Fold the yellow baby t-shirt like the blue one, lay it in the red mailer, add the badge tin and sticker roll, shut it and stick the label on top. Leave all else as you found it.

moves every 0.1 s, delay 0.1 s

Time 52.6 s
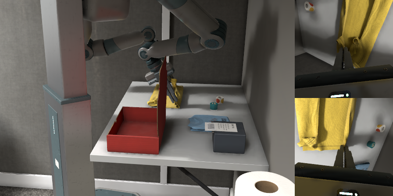C519 R532651668549587493586450489004e565564626 L530642726546589501413545480003e418600728

R494503500500500494500 L484511501493493495500e471499489
R494503500500500494500 L485512501493495495500e474498493
R495503500500500495500 L486512500493496495500
R496503499499500495500 L488512500494496495500
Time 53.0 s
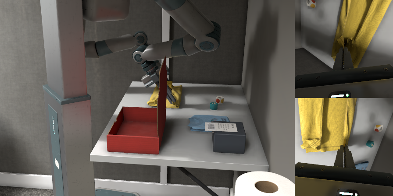C519 R530652669556583493582444489004e560567630 L525646727551586497418548468003e407600724

R496503499499500496500 L490511500494496496500
R496503499499500496500 L491511501495496497500
R497503499500500496500 L492509501496496497500
L494506500
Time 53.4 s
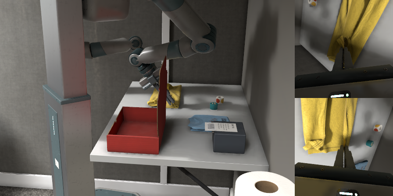C519 R529653669560580491579440490004e556569633 L521650727555583494422549461003e400599722

hold
R499499499
L500500499500500500500
hold
L500499499
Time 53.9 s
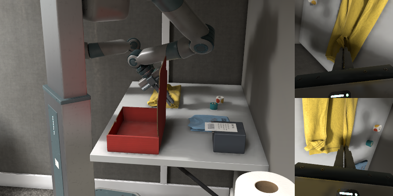C519 R528653669561579492578438490004e555570634 L520651727557582493423550459003e397598721

hold
hold
R500500498 L501499498
R501500498 L501499497
hold
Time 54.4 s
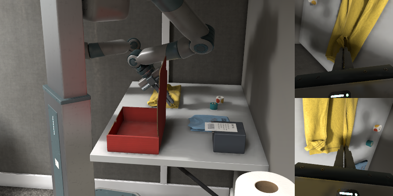C519 R528654669561579492578438490004e555570634 L520651727557582493423549459003e398598722

hold
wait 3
L499499499
R499499498 L496500500499500499500
L493501500499500497500
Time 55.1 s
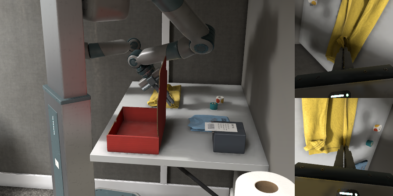C519 R529654668561579492578438490004e555570633 L520651727557582493423550459003e397598721

R498500499 L490501500499500496500
R498500499500499500510 L490501500500500496500
L491500500500500496500
R499499499 L492500500500500496500
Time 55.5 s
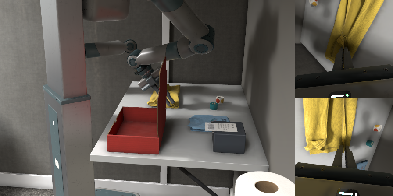C519 R528654668561579492578438490014e555570633 L517652727560580492425552459003e393597721

R499498499 L494499500500501496500
R499497499 L494499500499501497510
R498496499500500501500 L495499499
R498496500501500502500 L496498499500500499500
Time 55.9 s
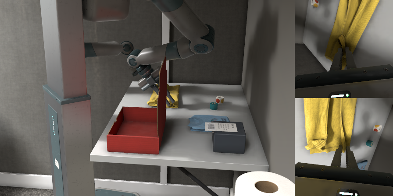C519 R528653668561579492578438491014e555570633 L515652728563577491427555459013e389595722

R496496500501500504500 L496497499
R494495500501500504500 L494496499500499501500
R491493500500500504500 L491495498500499503500
R489492500501500504500 L487494496499498504500e496500495
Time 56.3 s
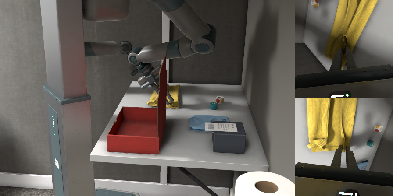C519 R526652669558581493581442490014e556569633 L513651728563577491427555458013e387594722

R488491501501500505500 L483492495499498505500e493499494
R489490500500500505518 L482490494499498505519
R493490500499495507500 L485490495499497505500
R500490500497490508500 L490492495498495504500
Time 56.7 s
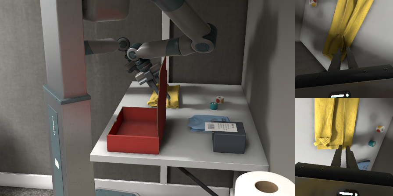C519 R522649669553585493584447491014e557569632 L508649727559580492425550456031e384594721

R504490500496487510500e523477496 L495492496497494504500
R506490500495486510500e524474496 L496491496497493505500
R506490499496485510500e524474494 L496490495496493505500
R506491499496485510500 L495490494496492505500
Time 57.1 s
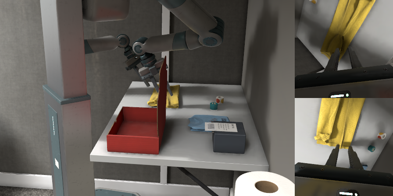C519 R524645670543590497590457506032e563562631 L506646725555583493426544449032e384594718

R505491499496485510500 L495490492496491506500
R505492499495485510500 L495489491496490507500
R504493498495485510500 L496490489495490507500
R504494498495485510500 L495491489495489507500
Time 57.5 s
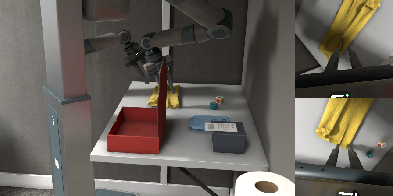C519 R526642670531595499591470528032e573552628 L504642723548587495430535437032e388597713

R504495499496486510500 L495493487494489507500
R503496498496486510500 L495495486494488508500
R503497498497485509500 L496497484495488507500
R503498498498484508500 L497499483497488506500e516509473
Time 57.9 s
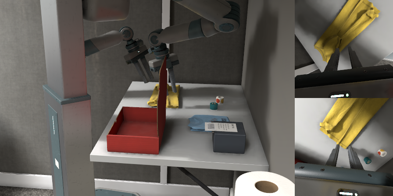C519 R527641669521598498588482543032e577547625 L502641719542590495437525427032e392599708

R504499499500484506500 L497500481498488506500e515508469
R504499499501484505500 L497500479498488506500
R504499499501485505500 L498499477498488505500
R503500499501485505500 L498500475499488505500
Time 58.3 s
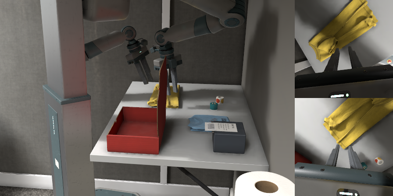C519 R529641669514599501579488560032e581541622 L501641712536593498447519418032e397602698

R503500500501484505500e508486493 L499500473499488505500
R503500500502484504500 L499500471499488505500
R503499500502484504500 L500500470499489505500
R503499499502484505500 L500501469499489504500
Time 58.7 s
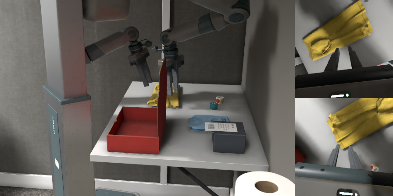C519 R530641669507600505567491574032e584537619 L501641703531595501459515410032e401603686

R503500499502484505500 L500501469498489504500
R502500499502484505500 L501501469498489504500
R502500499502484504500e505492491 L501501469499490504500
R502500499501484504500e504498487 L501501469499491504500
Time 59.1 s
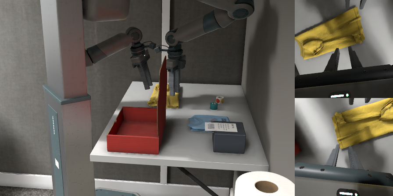C519 R531641669500600508551493586032e586533616 L502641692526597503471511405032e405603673

R502500498501485504500 L501501469499491504500
R501501498501485505500 L502501470499492504500e512497478
R500501498502484505500e504496490 L502501472499492503500e510499491
R501501499502484505500e503501486 L502501475499493503500e508502502
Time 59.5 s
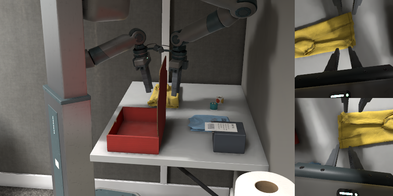C519 R532642668493599509534494594032e588531612 L503642681520598505480509402032e408601662

R501500499502484504500 L502501477499493502500e507502505
R500501499501485504500 L501500480499495502500e507501500
R499500499501490503500 L500501487e505500497
R499500500 L499500493499498501500e504500497
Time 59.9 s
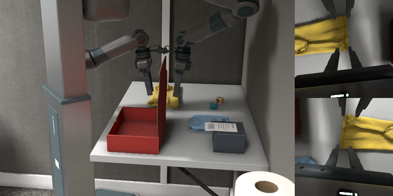C519 R532642668486599509516493599032e589530609 L503642673517598506488508401032e411601663

L499499498499499500500e502500499
hold
L499499500
hold
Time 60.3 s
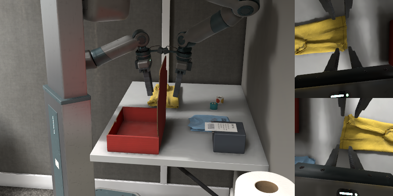C519 R532642668485598509514493599032e589529609 L504642672517598505489507401032e411601662

hold
L498500501
R498499501
hold
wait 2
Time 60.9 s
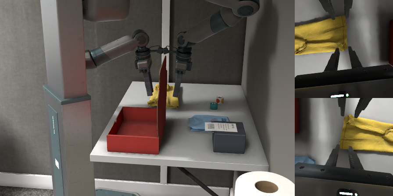C519 R532642668485598509514493599032e589529609 L503642672517598505489507401032e411601662

R499504499500499499500 L500504500500500500506
R498509499 L500509500500500501500
R498514498500500498500 L501515500
R498517498500500498500 L502518500500500502500
R498519498 L502519500501500502500
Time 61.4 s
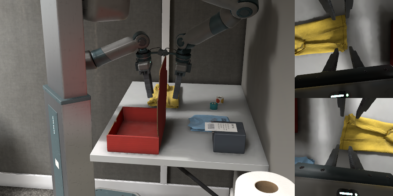C519 R532645668486599509513493599032e588531609 L504645672516599505489507401038e411601662

R497519498500500498500e493521496 L503518499
R498516498500500498500e493522492 L502516499500500501500
R498514498e493521491 L502513499500500501500
R499508499e496513494 L500509500
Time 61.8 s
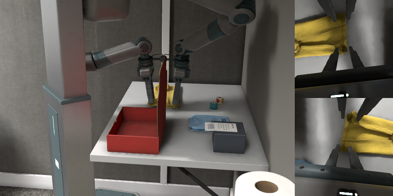C519 R532652667488599509513493599032e586538608 L505652672514599506488507401038e412601663

Re498507497 L500504500
R499500500
hold
hold
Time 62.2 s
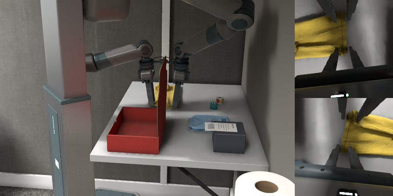C519 R532654667489599509513493599032e585541607 L505654672513599506488507401038e413602663

R499500500
R499501501 L499501501
R499502502 L499502501
R498502502 L499503501
R498502501 L500502501
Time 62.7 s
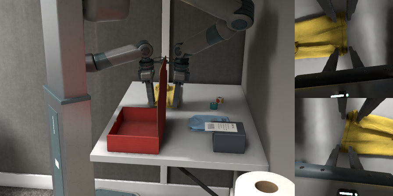C519 R532655667489599509513493599032e585542607 L505655672513599506488507401038e413602663

R499502501 L500502500
R499502500 L500502500
R499503500 L499503500
R498503500 L499503500
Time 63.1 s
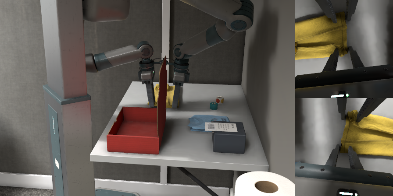C519 R531656667489599509513493599032e584542607 L506656672513599506488507401038e413602663

R498503501 L499503500
L499503500
R499502500
R499502500499500500496 L499501501500500500495
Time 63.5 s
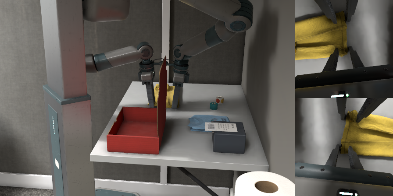C519 R531657668489599509513493599032e584543607 L506657672513599506488507401038e413602664

R499502501 L499501502
R499502502499500500496 L500502503500500500492
R499501502500500500494 L500502504499500500491
R500501502500500500493 L499502504
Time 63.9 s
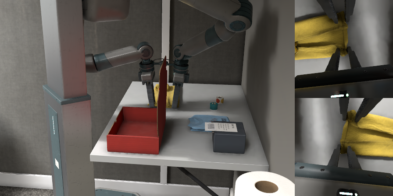C519 R531657668489599508513493599022e584543608 L506657673513599506489508401025e413602664

R500502502 L499501504499501500497
R500502502499500500497 L499502504500500500490
R500502502 L499502504
R500502502500500499497 L499502504500500500497
